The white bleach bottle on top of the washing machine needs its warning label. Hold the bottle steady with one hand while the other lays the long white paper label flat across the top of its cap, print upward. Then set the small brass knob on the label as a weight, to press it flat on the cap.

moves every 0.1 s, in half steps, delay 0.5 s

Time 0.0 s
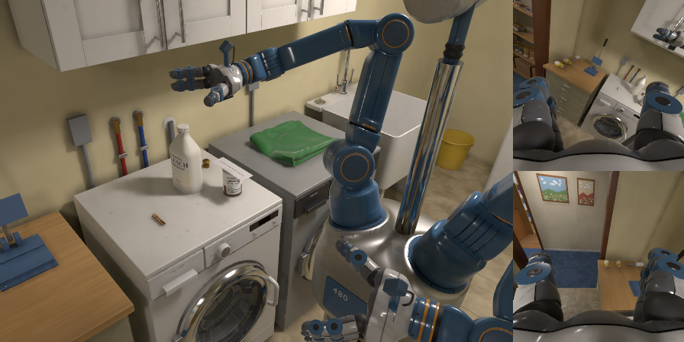C532 R466584469422507437437497578115t500428616i515570617m485570617e583563510 L531619357412507547540458581115t500572616i515429617m485429617e621569376

hold
R496506504502502496500t500505500i500494500m500494500
R488518512504506492500t500511500i500488500m500488500
R479536521505512486500t500511500i500489500m500489500
R467552531507516480500t500510499i500490499m500490499
R463560537511518476500t500510499i500490499m500490499
R462562542511520472500t500511500i500489500m500489500
R464564545511522472500t500511500i500490500m500490500
R466564551511526476500t500505500i500496500m500496500
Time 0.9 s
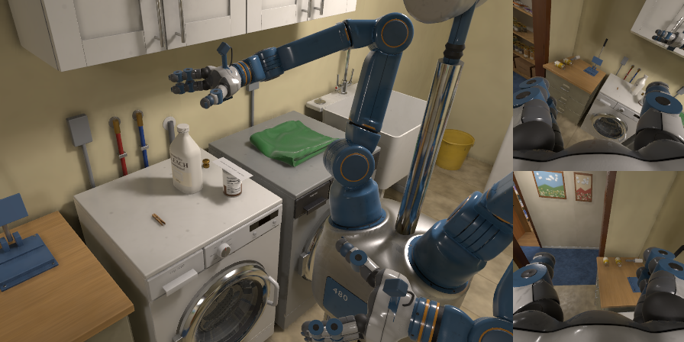C532 R464589471420513441441499580101t500437617i515561618m485561618e581562509 L531619357412507547540458581115t500572616i515429617m485429617e621569376

R468564559509526476500t500501500
R470564563507526476500t500501500i500499500m500499500
R471564569507528478500t500508500i500494500m500494500
R475562571507530480500t500502500i500497500m500497500
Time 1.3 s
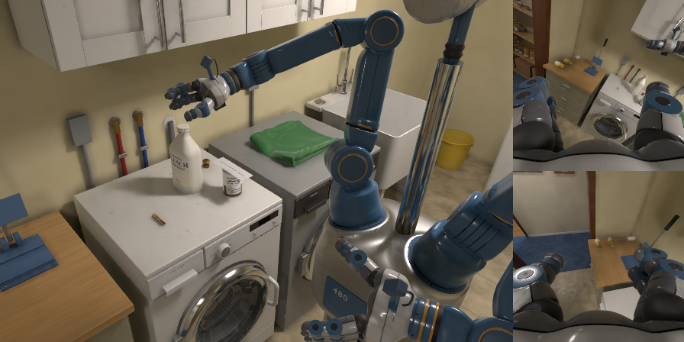C532 R456600478418531453451502587082t500447616i515551617m485551617e576560507 L531619357412507547540458581115t500572616i515429617m485429617e621569376

R479560577507532482500t500504500i500496500m500496500
R481558583507532484500t500499500i500501500m500501500
R483556587507532486500i500501500m500501500
R488554589506532488500i500501500m500501500
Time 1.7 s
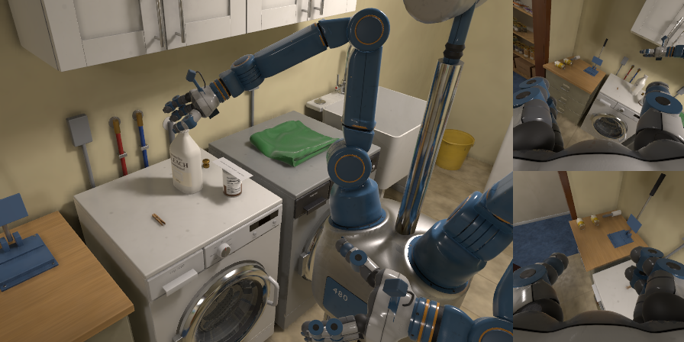C532 R449614491417549472469504595075t500451616i515548617m485548617e567558503 L531619357412507547540458581115t500572616i515429617m485429617e621569376

R492552590506532490500
R496548592506532492500
R498546594504532494500
R502544594504532496500
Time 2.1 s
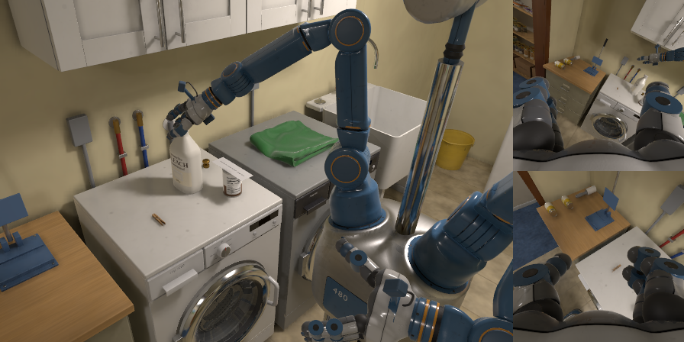C532 R444627509421561494493501600068t500454616i515545618m485545618e556558501 L531619356412507547540458581115t500572616i515429617m485429617e621569376

R503538588504530500500
R507530578502526502500
R507526572502522504500
R511528578502524506500
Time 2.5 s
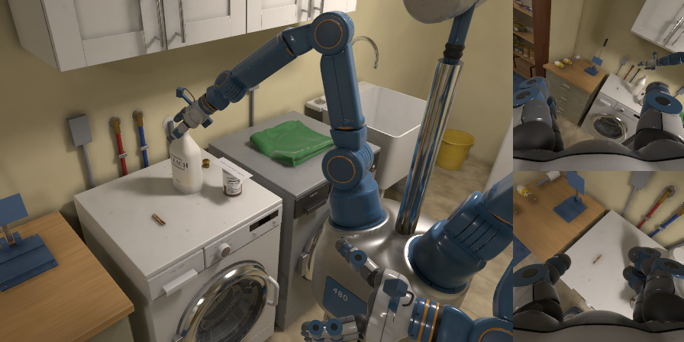C532 R442640531427566517520497598069t500453616i515545618m485545618e543561503 L531619356412507547540458581115t500572616i515429617m485429617e621569376

R513528588500526508500
R516528593500526510500e467520517
R520526591500526512500
R515518571500522510500
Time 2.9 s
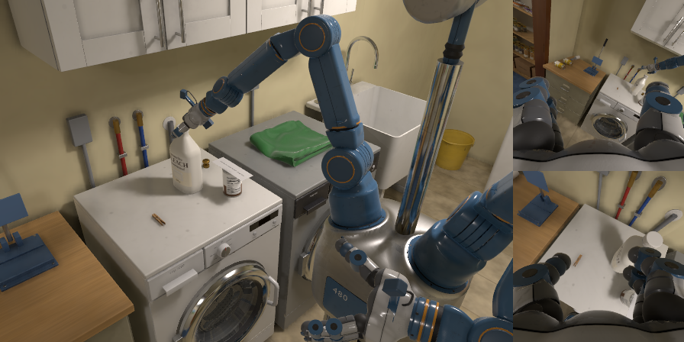C532 R443647549432566532539495592069t500453616i515545618m485545618e537564508 L531619356412507547541458581115t500572616i515429617m485429617e621569376

R514514555500516506500
R507506530502508504500
R504502510
R502500500
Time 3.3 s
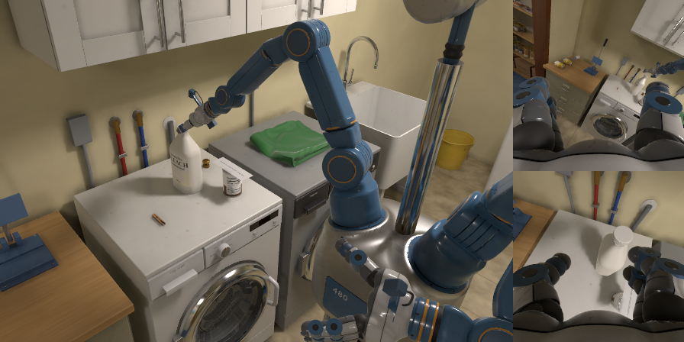C532 R446652565435562544554497584069t500453616i515545618m485545618e532567511 L531619357412507547541458581115t500572616i515429617m485429617e621569376

hold
Rt500501500i500499500m500499500
R492508506t500502500i500498500m500498500
R483520515t500500499i500499500m500499500
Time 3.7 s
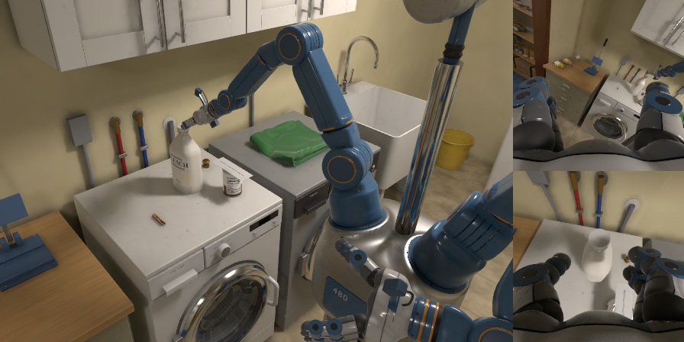C532 R448655575437559550562500578069t500453616i515545618m485545618e528570514 L531619357412507547541458581115t500572616i515429617m485429617e621569376

R471534523t500502500i500498500m500498500
R461542530t500501500i500499500m500499500
R461542532
R467534527
R475526523
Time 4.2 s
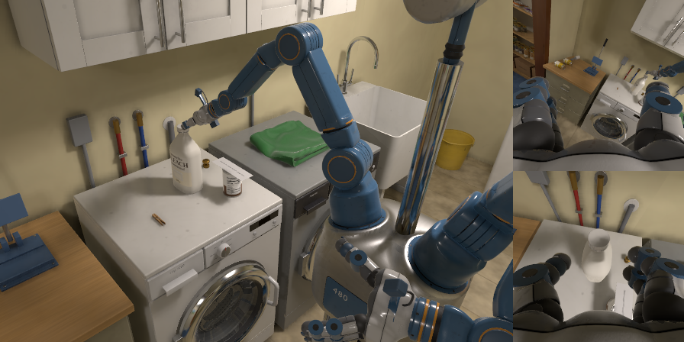C532 R448655576437559551562500578068t500454616i515545618m485545618e527571515 L531619356412507547541458581115t500572616i515429617m485429617e621569376

R479520517
R484514513
hold
hold
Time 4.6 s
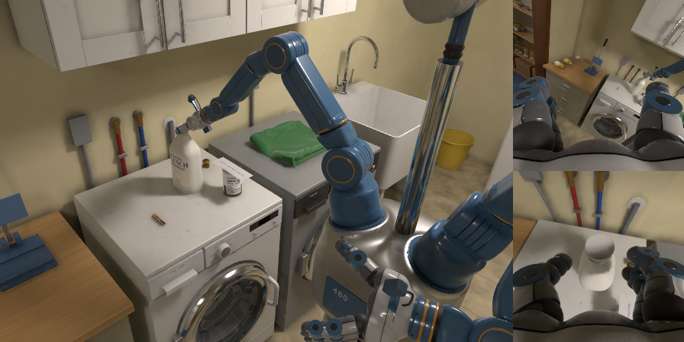C532 R440664582437559550562499578066t500455616i515544618m485544618e519578520 L531619357412507547540458581115t500572616i515429617m485429617e621569376

Rt500501500i500499500m500499500
Rt500505500i500495500m500495500
hold
Rt500505500i500495500m500495500
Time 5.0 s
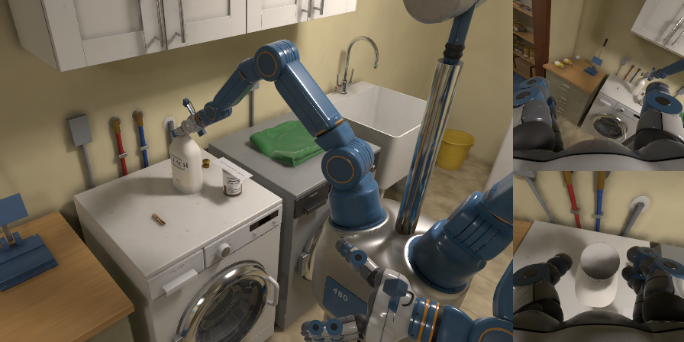C532 R435669586437559550562500578066t500455616i515544618m485544618e514584523 L531619357412507547540458581115t500572616i515429617m485429617e621569376

Rt500505500i500495500m500495500
Rt500505500i500495500m500495500
Rt500505500i500495500m500495500
Rt500505500i500495500m500495500
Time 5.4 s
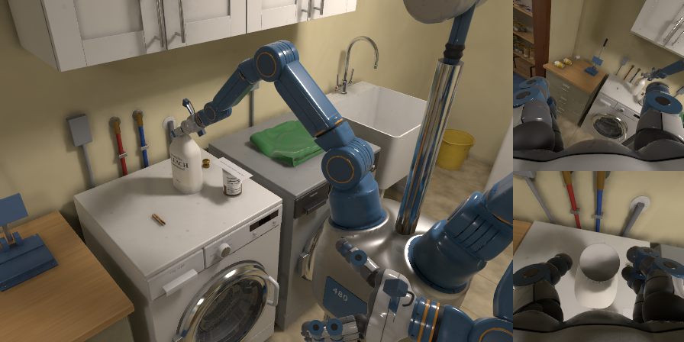C532 R435669586437559550562500578062t500457616i515542618m485542618e514584523 L531619356412507547540458581115t500572616i515429617m485429617e621569376

Rt500505500i500494500m500494500
Rt500505500i500494500m500494500
Rt500506500i500494500m500494500
Rt500506500i500494500m500494500
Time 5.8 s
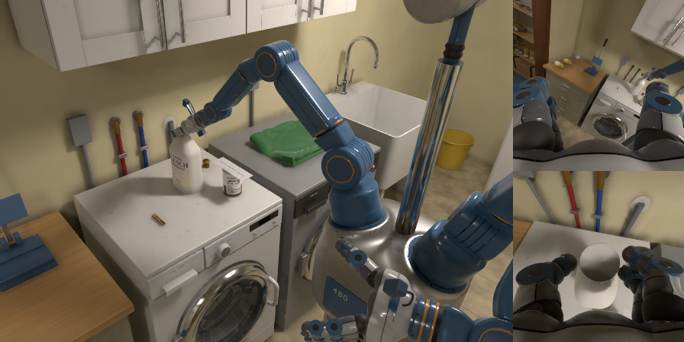C532 R435669586437559551562500578053t500462616i515537618m485537618e514584523 L531619356412507547541458581115t500572616i515429617m485429617e621569376

Rt500500499i500496500m500494500
Rt500499499i500499499m500494499
Rm500494499
Ri500500499m500494500
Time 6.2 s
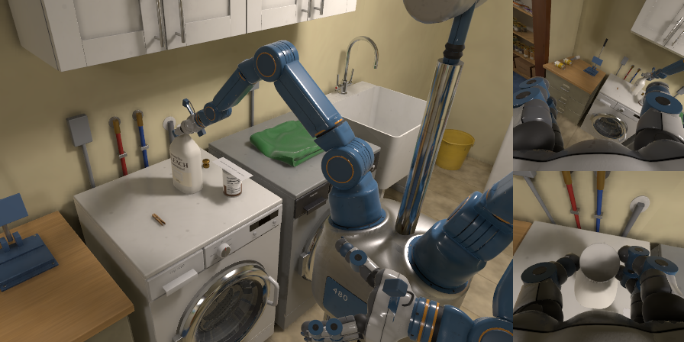C532 R435669586437559550562500578040t500468616i515531618m485531618e514584523 L531619357412507547540458581115t500572616i515429617m485429617e621569376

Rt500504499i500495499m500497499
Rt500511496i500490497m500493497
Rt500517493i500486495m500489494
R500494498t500517492i500486494m500488493
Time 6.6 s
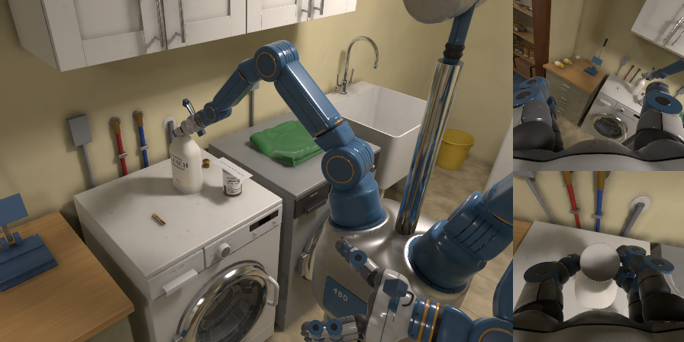C532 R435669586437559551562500578036t500469616i515529618m485526618e514584523 L531619356412507547540458581115t500572616i515429617m485429617e621569376

R500488498502500498500m500487494
R500484500504500496500t500516493m500487493
R502478500504500494500i500486494
R502472500504500496500m500488494
R502468498506502496500
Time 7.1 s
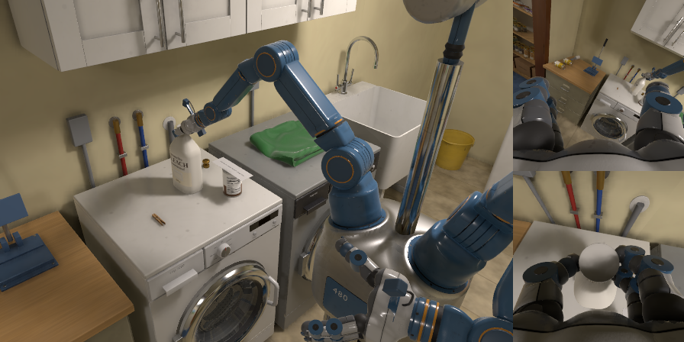C532 R435669586437559551562499578033t500470615i516527617m485523617e514584523 L531619357412507547540458581115t500572616i515429617m485429617e621569376

R502466498
R506462494504500498500
R508468498
hold
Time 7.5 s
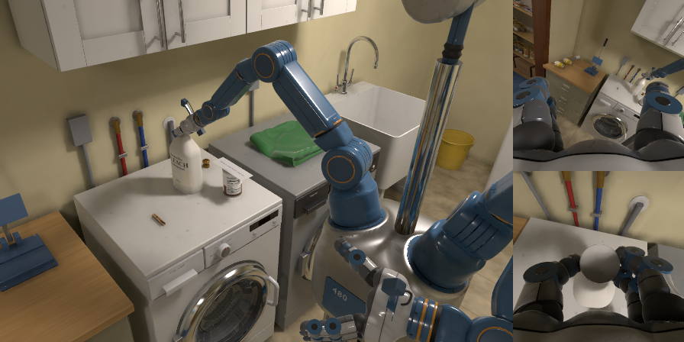C532 R435668586440561551562495578032t500470615i513528617m484522617e513584520 L530619357412507547540458581115t500572616i515429617m485429617e621569376

hold
hold
hold
hold
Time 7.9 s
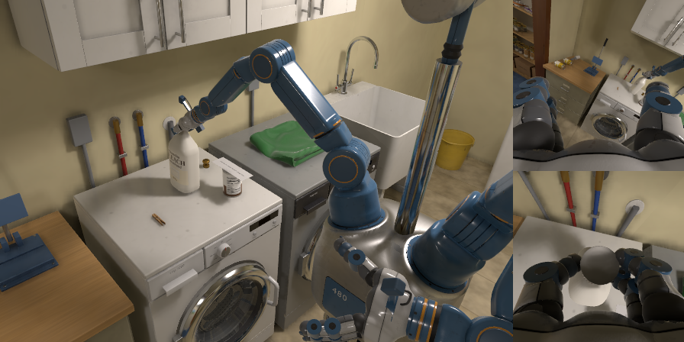C532 R435665586442562553562491578032t500470615i511528618m482520616e512582517 L530619357412507547540458581115t500572616i515429617m485429617e621569376

R506486496
R508484496
hold
hold
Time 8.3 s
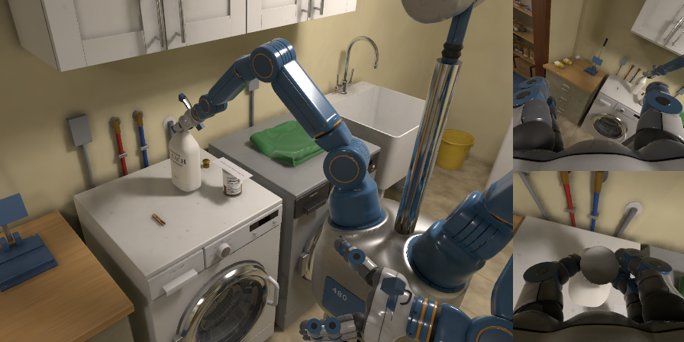C532 R435664586442562554562490578032t500470616i512528618m482520616e512582516 L530619357412507547540458581115t500572616i515429617m485429617e621569376

hold
hold
R507486486
R511486474
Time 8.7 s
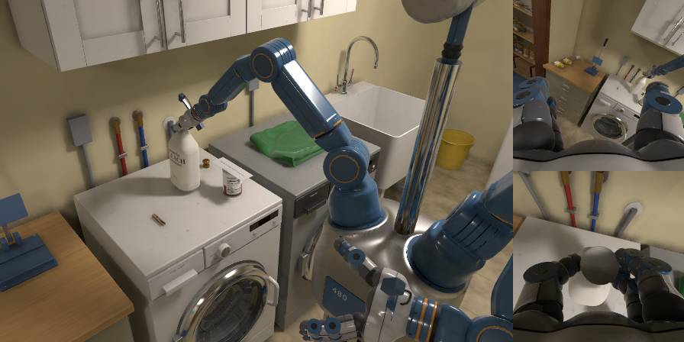C532 R435663586442561554562490578032t500470616i512528618m482520616e512581516 L530619357412507547540458581115t500572616i515429617m485429617e621569376

R512486461
R514488451
R518488441500500500500
R519488435
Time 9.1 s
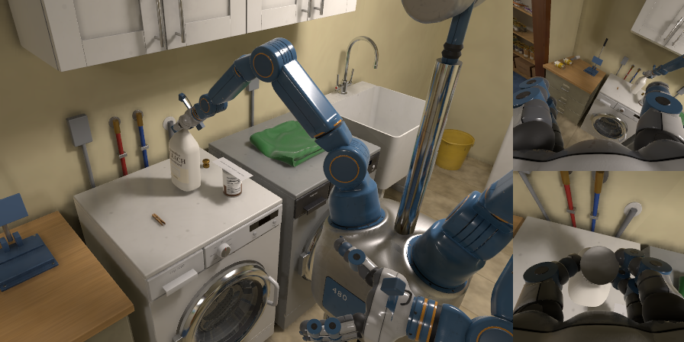C532 R435663586442561554562490578032t500470616i512528618m482520616e512581515 L530619357412507547540458581115t500572616i515429617m485429617e621569376

R519488429502500498500t500514493i500491496m511486494
R519488427
R517490425
R517492429
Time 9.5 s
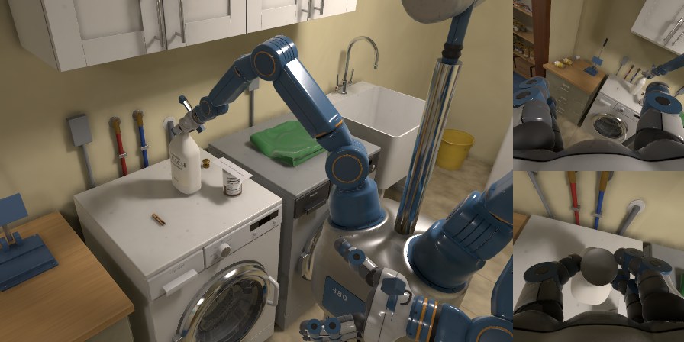C532 R437663577442561554562491578030t500471615i515526617m476522616e514577509 L530619357412507547540458582115t500572616i515429617m485429617e621569376

R519492429
R519492429t500512494i500499500m514483493
R519492427502500496500
R519492427
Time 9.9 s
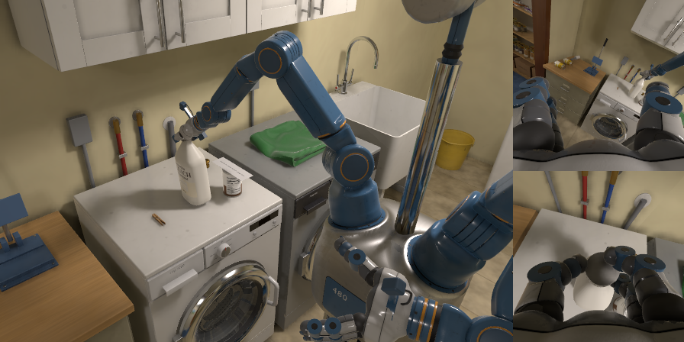C532 R440662564442561554562490578022t500475614i516515612m471525617e515574503 L530619357412507547540458582115t500572616i515429617m485429617e621569376

R519492427
R517492429
R517492435502500498500
R516492441
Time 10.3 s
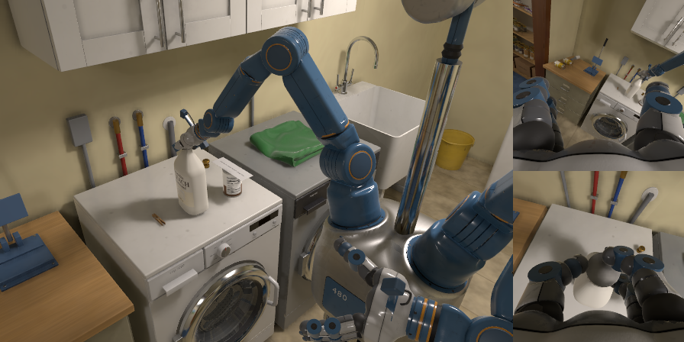C532 R442662549442561554562490578021t500476614i516513611m471525617e519570497 L530619357412507547540458581115t500572616i515429617m485429617e621569376

R512494451
R511496464
R509500476
R507504486
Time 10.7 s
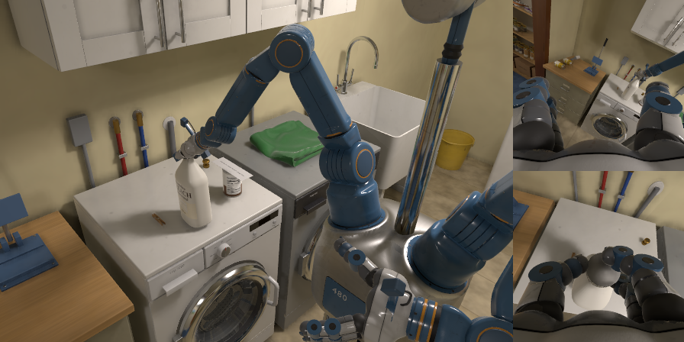C532 R446662532443562554562489578020t500477614i516513612m470525617e523567492 L530619357412507547540458581115t500572616i515429617m485429617e621569376

R506508494
R506510498
R504514498500500496500
R502518500
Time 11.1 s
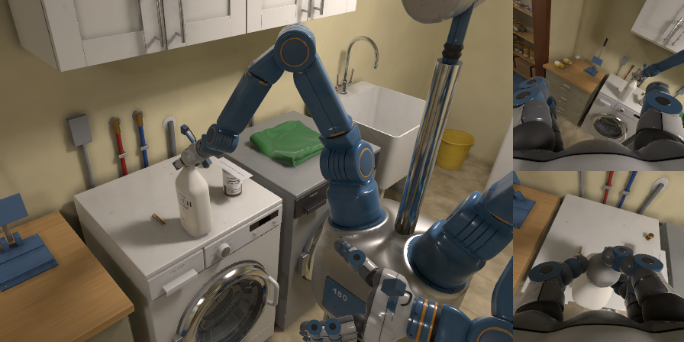C532 R448663523443562554562488578020t500477614i516513612m470525617e524566491 L530619357412507547540458581115t500572616i515429617m485429617e621569376

Rt500511495i500499501m511481493
R496520502t500508497m504485495
R496520504t500503499i499500500m501495499
Rt500499500i498501500m498500500
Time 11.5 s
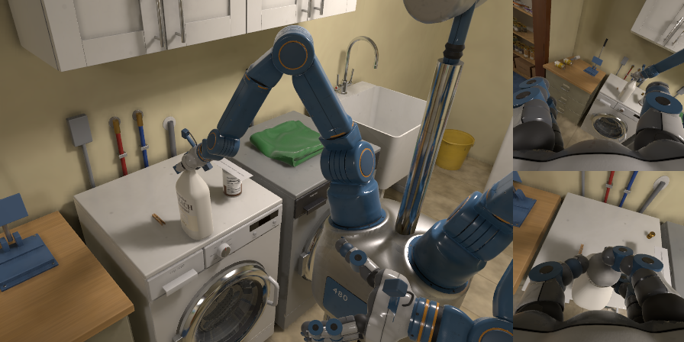C532 R448665521443561555562488578019t500477613i516513612m471525617e522567488 L531619356412507547541458581115t500572616i515429617m485429617e621569376

Ri498502501m498501500
Rt500498500i498503501m498501500
Rt500498499i497505502m499502499 L498498502
Rt500494500i496511504m502506499
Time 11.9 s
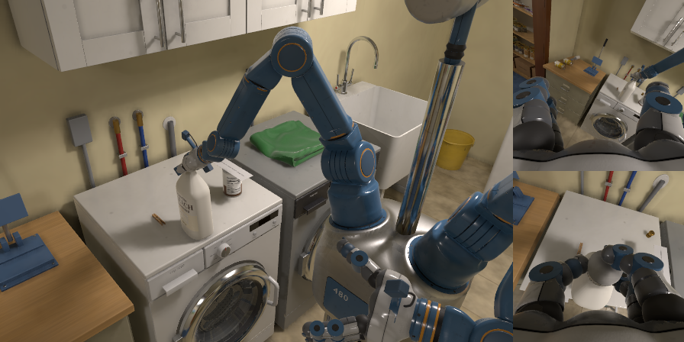C532 R448666521444561555562487577019t500477613i518512612m475525617e520568486 L531619356412507547541458581115t500572616i515429617m485429617e621569376

Rt500485501i496522507m505512499
Rt500482502i496529506m510516499
Rt500486502i496526504m508514499
Ri497515502m507507500
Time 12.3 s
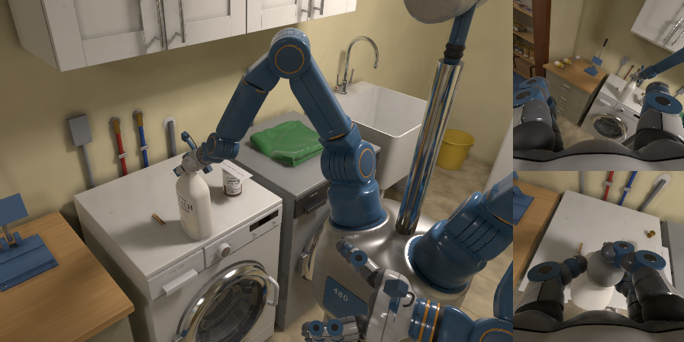C532 R448667521444561555562487577022t500475614i522511610m474528618e520568486 L531619356412507547541458581115t500572616i515429617m485429617e621569376

Rm504502501
Ri500502500m502499501
hold
hold
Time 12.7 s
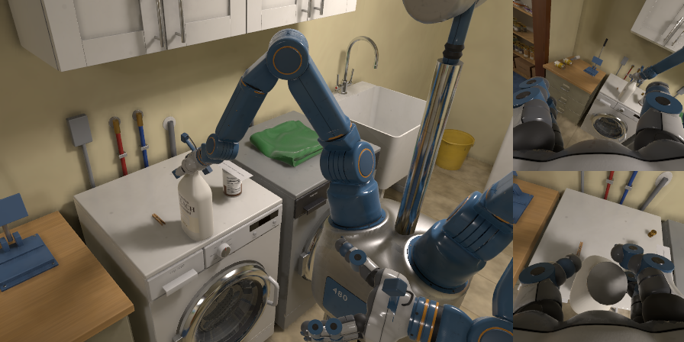C532 R448668521444562555562487578045t500464615i518528615m477537617e519569486 L531619357412507547540458581115t500572616i515429617m485429617e621569376

hold
hold
Rm501500500
R498502502
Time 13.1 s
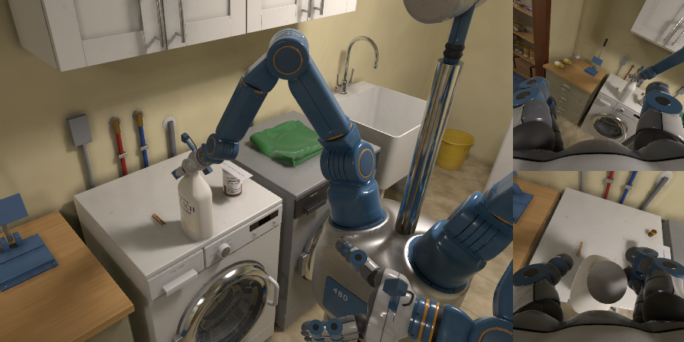C532 R448668521444562555562487578064t500457616i515542617m484543617e519569486 L531619357412507547540458581115t500572616i515429617m485429617e621569376

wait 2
R506490508 L493508514498502500500t500499500i500501500m500501500
R513476514 L483518531496504500500t500496500i500504500m500504500
R514456511500500502500 L474530551496506502500t500495503i500504502m500504502
R514438509t500503500i500497500m500497500 L465540567494506502500t500499500i500502500m500502500
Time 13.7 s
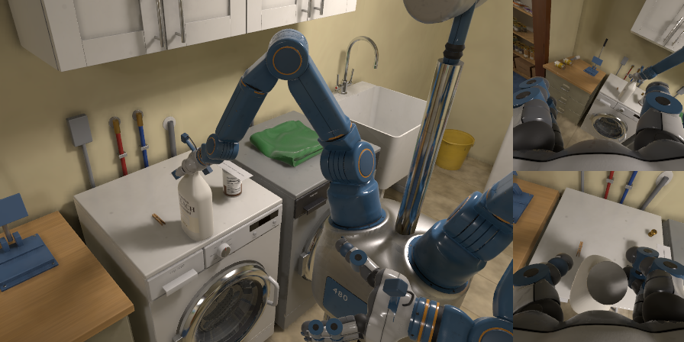C532 R448668521444562555562487578064t500457616i515542617m485543617e519569486 L531619357412507547540458581115t500572616i515429617m485429617e621569376

R523432517502494502500t500508500i500492500m500492500 L459546576492508500500t500498501i500502501m500502501
R531438533506488504500t500512500i500488500m500488500 L457546578492508500500t500491503i500507502m500507502
R542464554510478508500t500512500i500488500m500488500 L457546580492508502500t500500499i500500499m500500499
R549490564514472509500t500512500i500488500m500488500 L457548580492508502500t500499500i500501500m500501500
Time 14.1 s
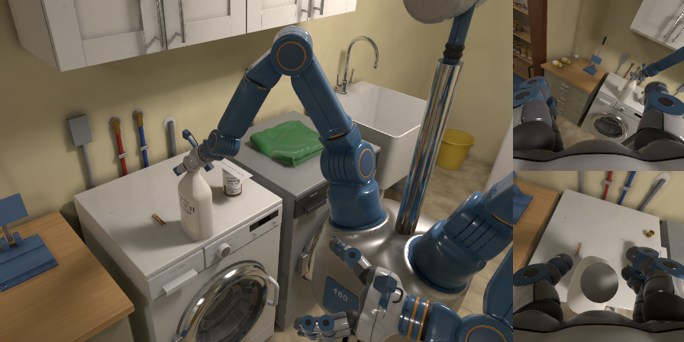C532 R449665523444562555562487578064t500457616i515542617m485543617e521567489 L528622361413508549542460581115t500570616i515432618m485432618e620569375

R548508556518470509500t500503500i500498500m500497500 L457548578492508500500t500494501i500505501m500505501
R540516542520470507500t500507497i500495498m500494498 L457548576492508500500t500501499i500499499m500499499
R523518531524470505500t500504500i500496500m500496500 L457548578492508500500t500496501i500503501m500503501
R509516528526472501500m500495500 L457548580490508502500t500504499i500497499m500497499
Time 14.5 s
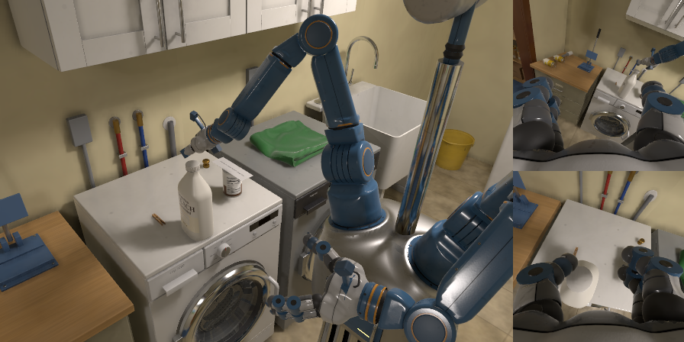C532 R455651528439559552557487581049t500464616i515535617m485536618e539564511 L519632377416509554548465581107t500565618i515435619m485435619e613571374

R501514524528474499500i500497501 L459548580490508502500t500504498i500497499m500497499
R503516522528474499500t500503499i500498499m500497499 L459548580492508500500
R509520518528474499500t500509496i500493497m500492497 L461546582492508500500i500498499m500498499
R513522518526474499500t500500501i500498500m500499500 L463546584492508502500e431530523
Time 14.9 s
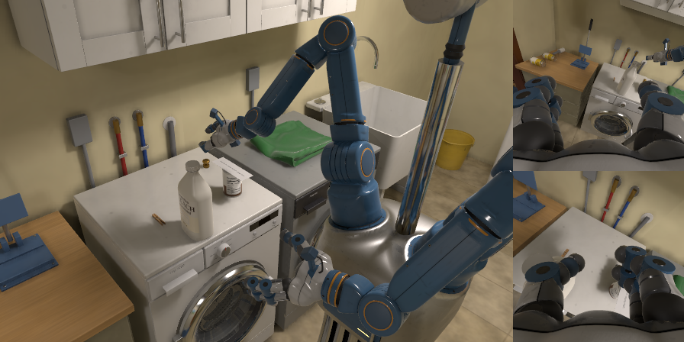C532 R465654540423547543536475590031t500473615i515527616m485527617e556571532 L508644396420512559554471579104t500564618i515437619m485437619e598576372

R515522515526474499500t500498501 L463546582492508502500e429530529
R518522511528474499500 L465546581492508500500
R522522507528474499500i500501501 L465546583492508500500
R526522503528474499500 L467548583492508502500
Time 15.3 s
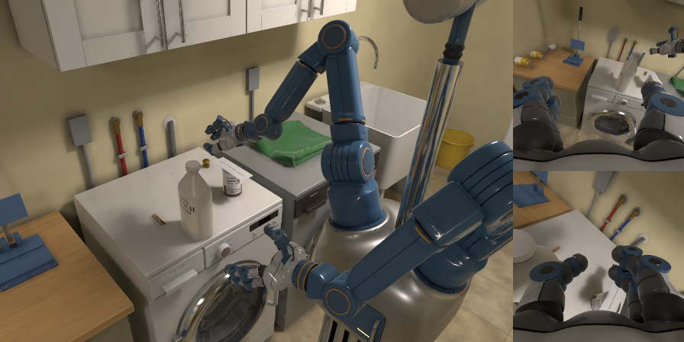C532 R465657544417540538520458589026t500476615i515525617m485524617e557574536 L500653412423515563559476577109t500567616i515435618m485435618e587581372

R530522505528476499500 L467546583492508502500
R534526505528478501500 L467544583490508500500
R549536512530482505500 L469544585490508500500
R561546520534488507500 L471546585492508502500
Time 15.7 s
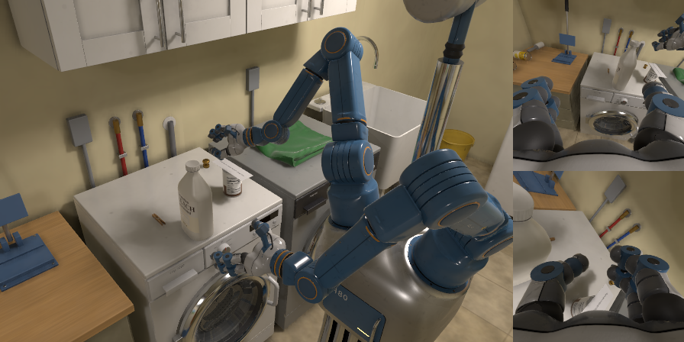C532 R469663547410534527501439579025t500476616i515523617m485523617e564583546 L491665432428518567564482574111t500567616i515434618m485434618e568590380

R565550525534490509500 L471546585492508502500
R563550526534490511500 L471544585492508502500
R563550528534490511500 L473544585492508500500
R563550530534490509500 L473544587492508500500
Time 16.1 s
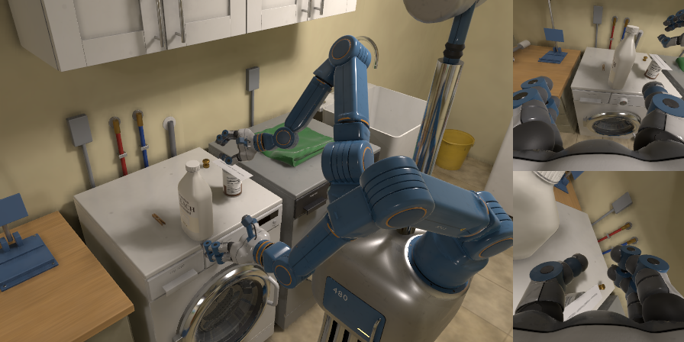C532 R478669549406528519490422562026t500475616i515524618m485523617e573591552 L484675451432522570569488571111t500567616i515434618m485434618e556598390

R563550530534490509500 L475544587492508502500
R563550530534490509500 L475544585492508502500
R561548530534490509500e534552501 L477542583492508502500
R557544526532490509500e522546501 L479538577492506500500
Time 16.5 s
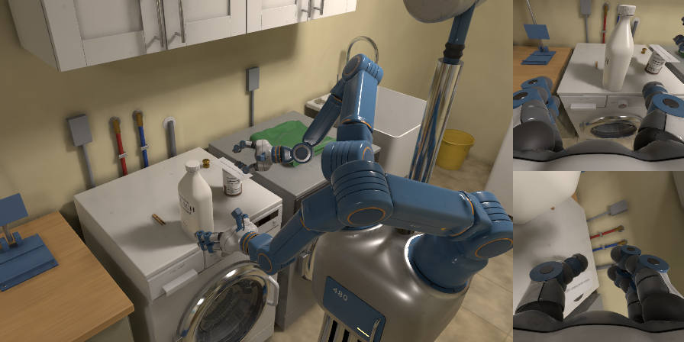C532 R492680554403516518492408539026t500475616i515524618m485523617e586608558 L477685470437525573574492567111t500567616i515434618m485434618e547608403

R543534518524492507500e514536501 L484528559494504500500
R528522511516494503500e510524500 L489518536496502500500
R514510505 L495508516
hold
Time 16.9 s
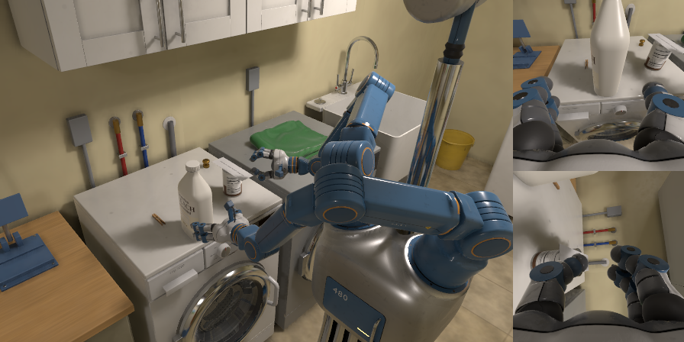C532 R505691561401505514497401513026t500475616i515524618m485523617e597621558 L472695488441528576579498562111t500567616i515434618m485434618e541619417

hold
hold
hold
R488512502 L492504510
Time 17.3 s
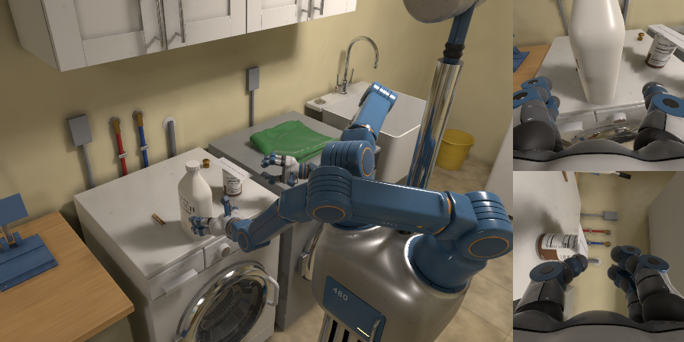C532 R512696564400500509500400500026t500475616i515524618m485523617e599626558 L469700498443531576580500560111t500567616i515434618m485434618e540625425

R474526503 L483510523
R458536506 L473514537
R450536508 L466514547
R446522506 L464512549
R446508506 L466508547
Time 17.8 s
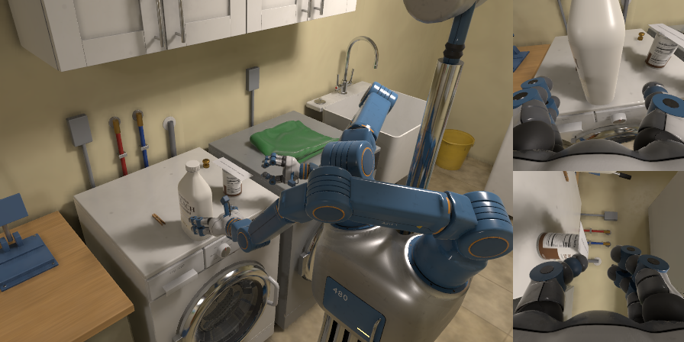C532 R512697564400500509500400500026t500475616i515524618m485523617e599626558 L469700498443531576580500560111t500567616i515434618m485434618e540625425

R454502504 L471506537
R464498501 L479504527
R480498501 L491500514
L498498504
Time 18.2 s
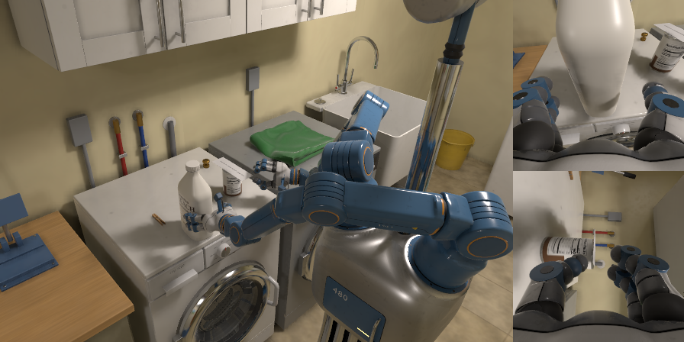C532 R503704565400500509500400500026t500475616i515524618m485523617e595635561 L463703507443531576580500560111t500567616i515434618m485434618e540632431

hold
Rt500503500i500497500m500498500 Lt500497500i500502500m500502500
Rt500505500i500495500m500495500 Lt500492500i500508500m500508500
Ri500495500 Lt500488500i500511500m500511500
